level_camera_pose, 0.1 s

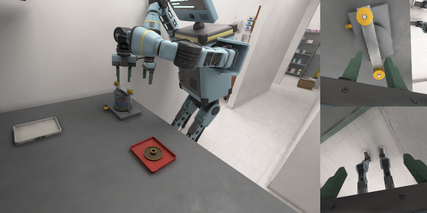R -48 343 1046, 0 100 0, -40 0 91, 110. L -156 273 787, 0 100 -1, 96 0 27, 42. Base. Camera 461, 5 46 89, 99 -12 0
R488586511500600500460500591110 L461568447500600499596500527042 B500500500

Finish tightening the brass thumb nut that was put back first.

L458569450500600499577500564042
